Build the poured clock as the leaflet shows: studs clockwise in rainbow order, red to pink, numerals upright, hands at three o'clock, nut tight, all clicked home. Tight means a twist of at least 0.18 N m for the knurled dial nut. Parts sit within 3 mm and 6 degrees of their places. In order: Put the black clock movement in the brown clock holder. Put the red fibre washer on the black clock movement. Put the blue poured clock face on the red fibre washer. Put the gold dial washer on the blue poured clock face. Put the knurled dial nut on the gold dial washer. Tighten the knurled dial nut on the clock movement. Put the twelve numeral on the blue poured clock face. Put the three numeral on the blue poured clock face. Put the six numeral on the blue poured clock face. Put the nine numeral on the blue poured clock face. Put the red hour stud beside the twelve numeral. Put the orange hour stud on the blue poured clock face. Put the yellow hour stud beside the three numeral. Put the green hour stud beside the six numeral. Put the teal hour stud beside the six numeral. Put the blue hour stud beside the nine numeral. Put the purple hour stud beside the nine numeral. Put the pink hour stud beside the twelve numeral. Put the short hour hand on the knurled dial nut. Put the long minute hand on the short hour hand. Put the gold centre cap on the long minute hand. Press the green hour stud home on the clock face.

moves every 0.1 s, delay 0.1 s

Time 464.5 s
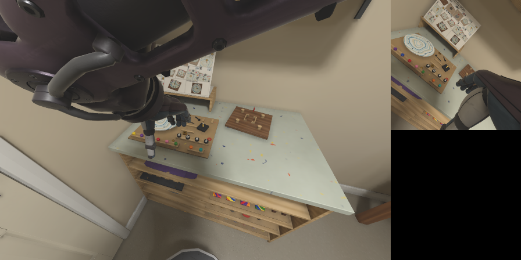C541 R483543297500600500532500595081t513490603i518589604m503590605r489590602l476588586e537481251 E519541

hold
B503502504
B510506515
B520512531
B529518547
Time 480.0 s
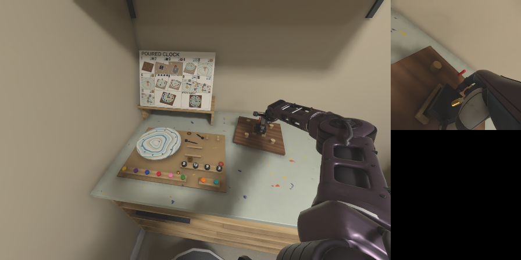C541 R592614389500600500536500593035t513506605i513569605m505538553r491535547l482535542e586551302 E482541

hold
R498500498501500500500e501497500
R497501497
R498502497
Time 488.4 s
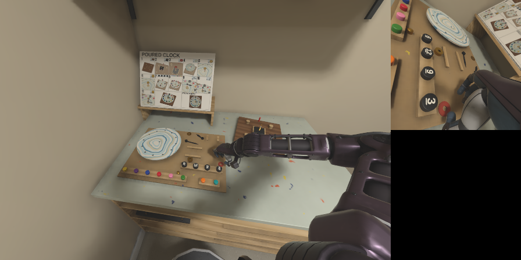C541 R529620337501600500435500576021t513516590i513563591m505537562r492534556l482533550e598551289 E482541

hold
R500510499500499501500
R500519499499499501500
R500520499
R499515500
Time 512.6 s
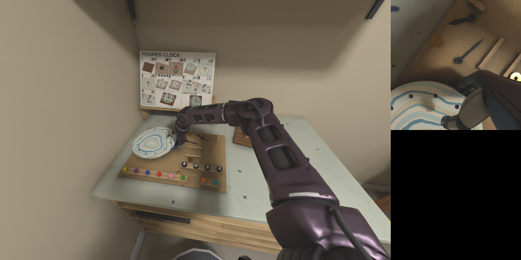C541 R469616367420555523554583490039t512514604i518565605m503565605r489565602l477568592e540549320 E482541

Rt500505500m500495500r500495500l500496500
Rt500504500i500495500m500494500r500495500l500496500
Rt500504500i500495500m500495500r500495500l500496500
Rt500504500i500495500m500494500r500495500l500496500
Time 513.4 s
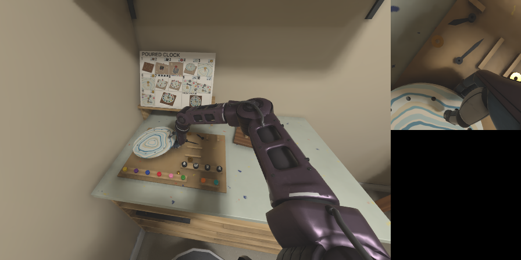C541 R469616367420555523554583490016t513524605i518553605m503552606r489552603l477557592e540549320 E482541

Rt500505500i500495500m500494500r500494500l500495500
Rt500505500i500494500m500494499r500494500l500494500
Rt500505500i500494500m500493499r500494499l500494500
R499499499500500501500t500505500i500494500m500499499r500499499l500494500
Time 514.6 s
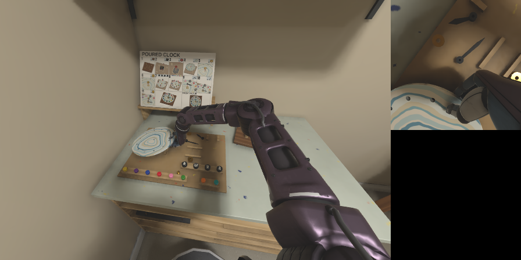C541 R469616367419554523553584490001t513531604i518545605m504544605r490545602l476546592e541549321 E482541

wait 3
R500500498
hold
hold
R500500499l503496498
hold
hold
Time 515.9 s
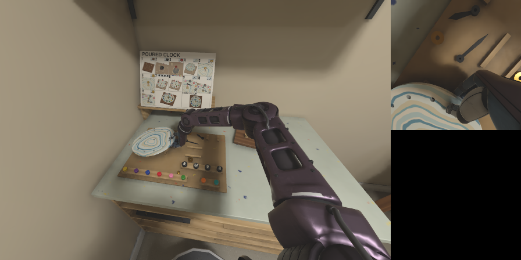C541 R469616367412541523540591490000t513531604i519544605m505544605r490544602l478546592e547553320 E482541

R500492498505500520500
R500489498505500520500
R500485499505500520500i498485492l500500499
R500479499505500519500r500498499l499500500
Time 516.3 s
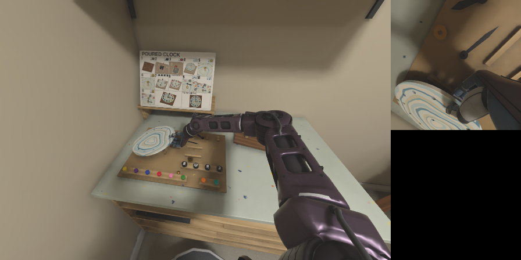C541 R469611367404515525514599497000t513531604i518543605m505543604r490544601l479543591e557558317 E482541

R500472499505500518500
R500467499504500515500
R501466498503500510500
R505465498t504532482m499492496
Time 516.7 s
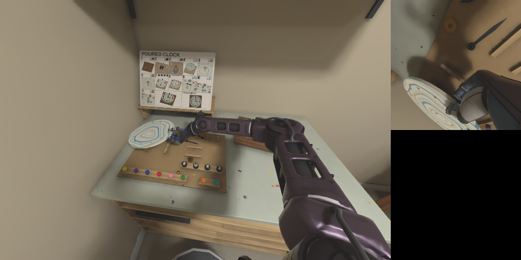C541 R469599367403495525495600502000t513530604i517543604m505543604r490543601l478544591e563561315 E482541

R515462496
R527460495
R539462493e534483484
R547468493m502493497r500500501e539487478
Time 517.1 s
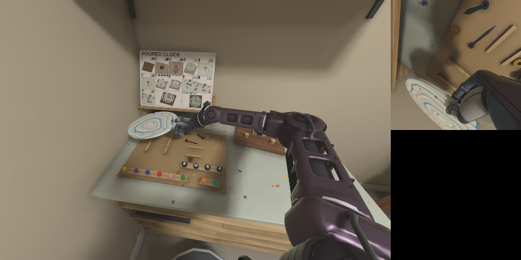C541 R479584365403494525494600502000t513531604i516544604m502543604r490542600l478544591e573554311 E482541

R552475492
R554481493
R555486493t504532482r500498499
R556489494
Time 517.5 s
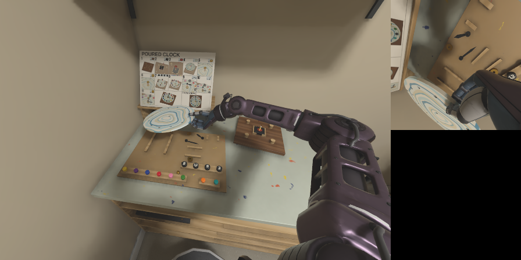C541 R500576363403494525494600502000t513531604i516544604m504543604r490543602l478544591e588552300 E482541

R556491494
R557493496
R557495497
R557496498500502500500
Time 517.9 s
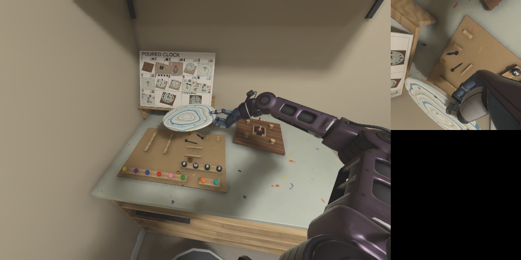C541 R523573362403494525494600503000t513531604i516544604m504543604r490542601l478544591e598552289 E482541

R556498499499506500500
R557498500499510500500
R557499501500511500500
R556500502500511499500i500485493m500491496r500499500
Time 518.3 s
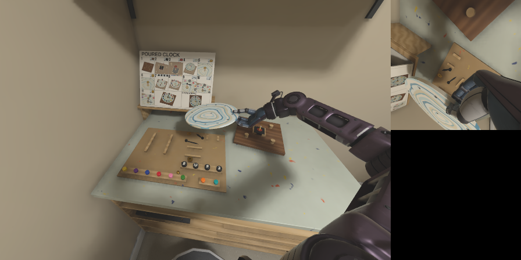C541 R546573362407495536495600502000t513531604i516544604m504543604r490542601l478544591e604552279 E482541

R555501504500512499500
R554502505500512500500
R555503506500512500500
R555505507500512500500
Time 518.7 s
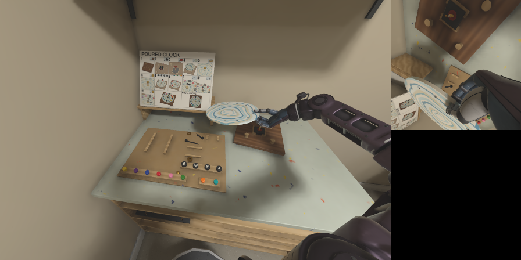C541 R569574365414496550497600503000t513531604i517544605m504543605r489543602l478544591e607551273 E482541

R554507508500512499500
R554510509500512499500
R553513509499512499500
R551518510499512500500
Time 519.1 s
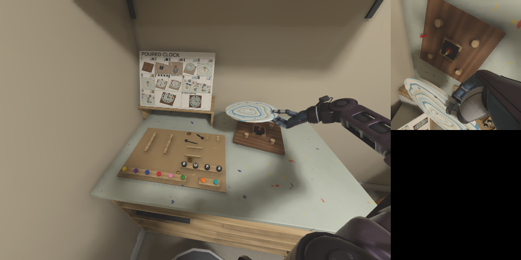C541 R591578369423497564498600502000t513531604i517544605m504543605r489543602l478544591e607552274 E482541

R545525509500512500500
R539531508500511500500
R525532505500510499500e493507513
R512527503500507499500
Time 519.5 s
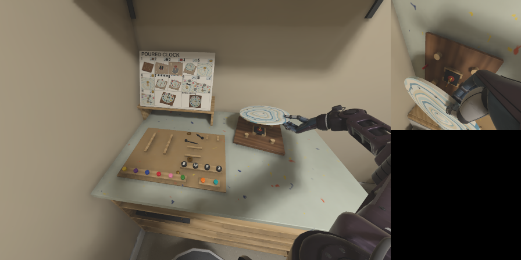C541 R608590372433498574499600502000t513531604i517544605m504543605r489543602l478544591e603555280 E482541

R503516500500504500500
R499506499500502500500
hold
Ri500486494r501498499
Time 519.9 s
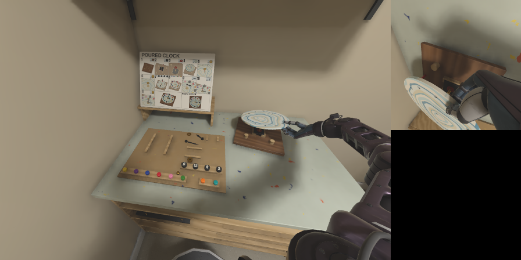C541 R609595373436499577500600502000t513531604i517544605m504543605r489543602l478544591e603556280 E482541

hold
Ri500485493
Ri502482490r500498499
R497498499501500501500
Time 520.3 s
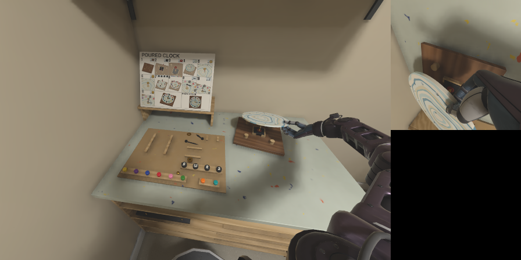C541 R609595373436499577500600502000t514531604i518544605m504543605r490541601l478544591e603556280 E482541

R497497500t502532482i499486493
Ri498487494
hold
Rt501531483i500484493m500491495
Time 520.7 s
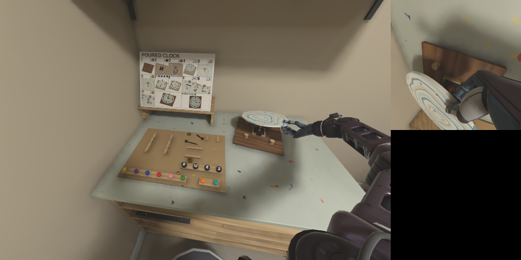C541 R609595373436498577499600502000t514532604i514546605m504544605r490540600l478544591e603556280 E482541

Ri502480490
R498500499501499500500
R498502499503498498500i500481491
R499505498506496495500t500530483i499484493
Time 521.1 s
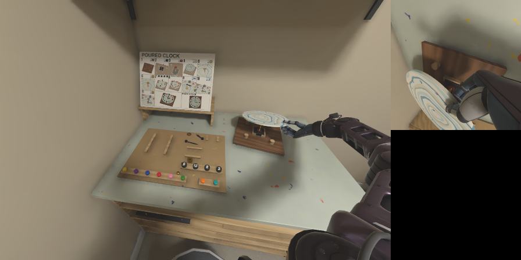C541 R608596373435498576501600503000t514532604i518545605m504543605r490541601l478544591e603557280 E482541

R500508498508495492500
R500510498510494490500i498485493r500498499
R499511499511493490500
R499509499510494492500i497487494m500492495
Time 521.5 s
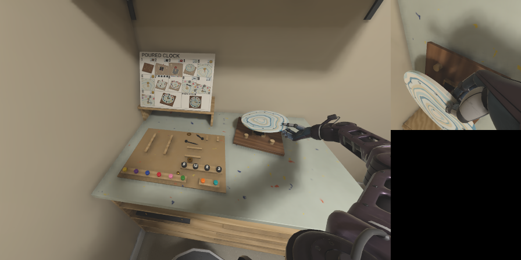C541 R609600372428497569514597518001t514530604i523544605m503543605r489542601l478544591e603559281 E482541

R499507499508495494500i494493497
R499504499505497496500
R499501499i496488494m502494497r501496499
Rt501529484i498482492r501497499
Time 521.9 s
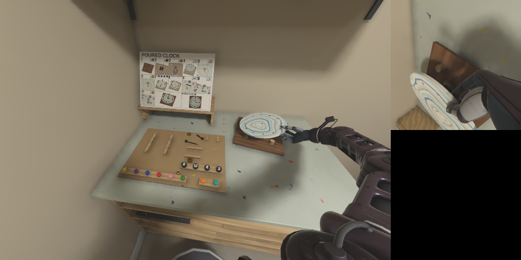C541 R609602372425497566518596524001t513533604i518548606m502544604r490541600l478544591e602561281 E482541

Ri498480491
Ri500480490m501491496r501497499
hold
R499499500500501501500t500529484i498482492
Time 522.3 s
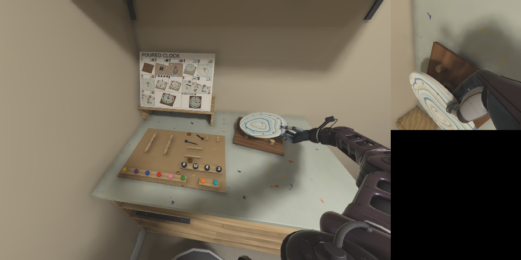C541 R609602372425497566518596524000t513532604i517546605m502544604r490540601l478544591e602561281 E482541

R499501500500503502500m502493497r500497498
R499505501
R499510500i497484493
R498512500500500500500i497486494m500491496r501495498
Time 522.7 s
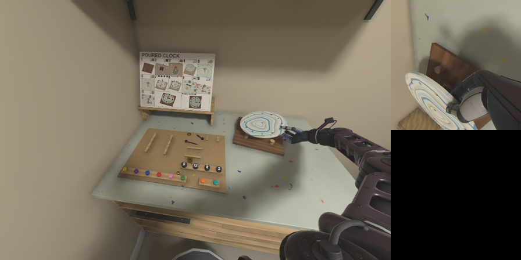C541 R609605373427496568517596523001t513532604i520546606m504544605r489541601l478544591e602563282 E482541

R498513499
R498509498
R499505498
Ri495488494m501493496r501493496
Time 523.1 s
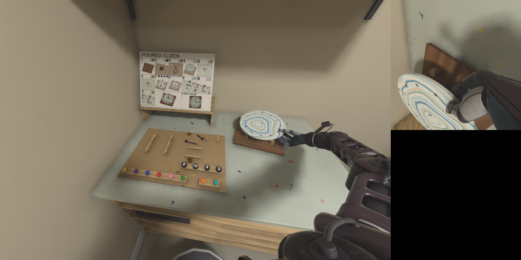C541 R609608373427497568517596523000t513532604i522546606m502544605r490542602l478544591e601566283 E482541

hold
Ri495486494
Ri497482492
Rt500528485i499479491r501496498
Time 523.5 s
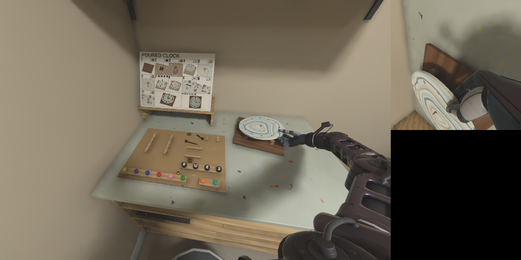C541 R609609373427497568517596523000t513533603i516548606m502544605r490539600l478544591e600566283 E482541

R498498499499500500500i500478490
R498501498495501498500i498481491
R498504497489503496500
R499506497485503494500
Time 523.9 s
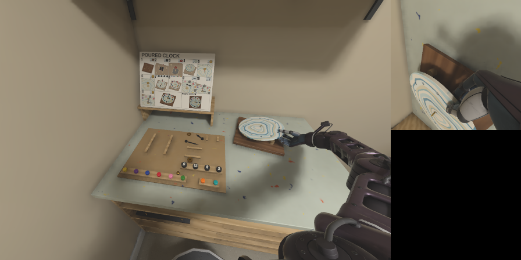C541 R609610372429507570521597512000t513532604i518546606m502543604r489540600l478544591e601564282 E482541

R500507498484503494500
R499508499483502494500
R499508499483503494500
R499507499483503494500t499528485r502493496
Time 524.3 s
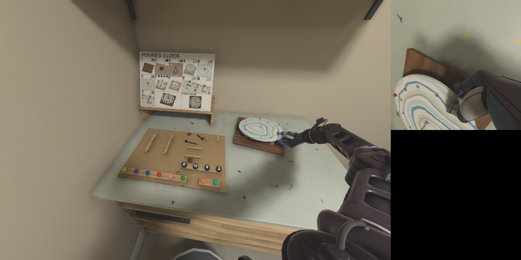C541 R609614372432526569528596492000t513533604i518546606m502544605r489541601l478544591e599562286 E482541

R499507499483503494500
R499506499483502494500
R499505499483502494500
R498503499487502496500
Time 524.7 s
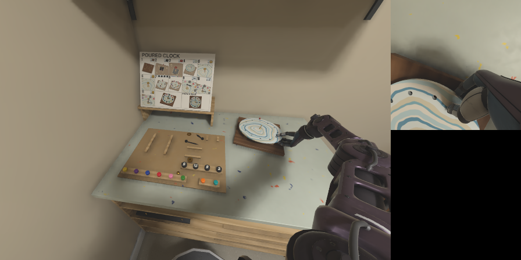C541 R610617372437547562535588468001t511531604i518545605m502544605r490544602l477548593e593563294 E482541

R498502499i499484493l501495498
hold
hold
Rt504529485i500484492r502489493l503493498
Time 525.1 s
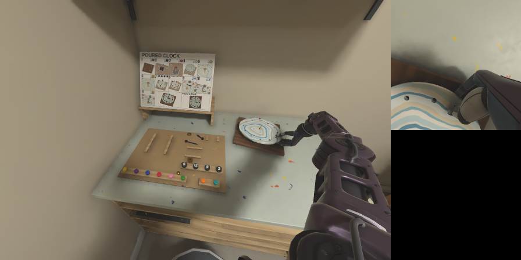C541 R610618372438549561535587466001t509531604i515545605m502544605r490545603l476549593e589563298 E482541

R497500498498500497500t502519493i501489496m501495498r501493497l502496499
R496498499496500493500t500503499i500498499m500499499r500499500l500499500
R495497499493500489500t499499500i497502500m500502500r499502500l499502500
R495497500491499488500t499497500i498503500m500504500r500504500l501501499
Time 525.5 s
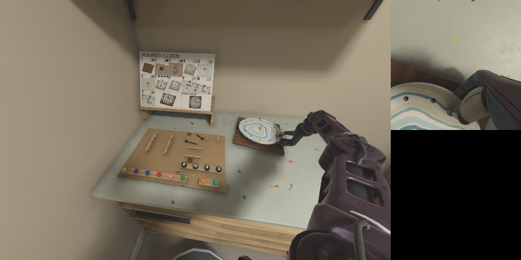C541 R609617372442556559542583462005t510529604i516547606m502545606r490546603l476550593e592561295 E482541

R495498501489500488500t500494500i499507500m500508500r500510499l500511499
R495499502489500489500t501490500i500511499m500513499r500510499l501509499
R497498500491501491500t503489500i501511499m500509500r500507499l501510499
R501498496495500495500t502496501i501509499m501506500r500505500l501504499
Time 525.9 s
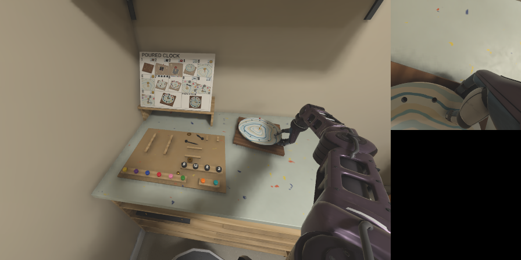C541 R609617372453572550553569451027t511518604i516559605m502557605r490556602l477561592e588559300 E482541

R505499491498500498500t502501500i502502500l500501500
R508499489i501498500l500498500
R507493490m501500500
R504479494t500501500i500497500
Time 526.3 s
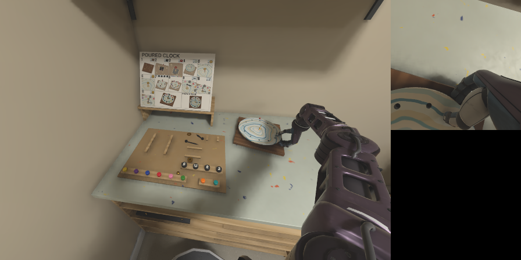C541 R612617369453573550554568451026t513520604i517559605m503558605r490558602l477560592e590558298 E482541

R500468498
R498466499
R498473499
R499485499
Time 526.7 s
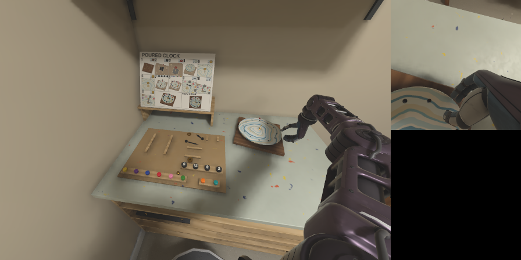C541 R612605369453573549554568451024t513521604i517557605m503558605r490558602l477560592e592553296 E482541

hold
hold
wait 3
R499500498
hold
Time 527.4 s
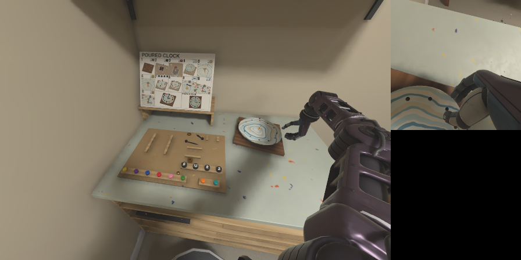C541 R612604369453573549554568451024t513521604i517557605m503558605r490558602l477560592e592552296 E482541

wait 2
Ri500501501
Rt500494501i500508502m500494496r500498499
Rt500484502i498518502m501483484r501486490l502491497
Rt500474500i496525499m501479469r502476475l504479487
